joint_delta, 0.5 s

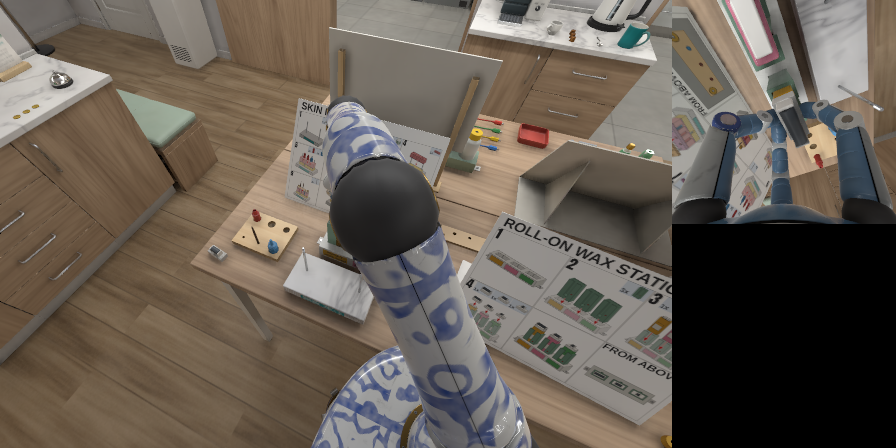R joints -66 40 -36 84 26 70 -103, 419 347 156, -9 -3 -100, -62 79 4, 14, tips 0 -11 142, 22 15 146, -7 -3 138. Torso joints 578. Base. Camera 5 179 732, 53 24 -81, 41 -91 0

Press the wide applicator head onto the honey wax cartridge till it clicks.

R498492502497488507497486t500512494i470481482m516498492 B500500500
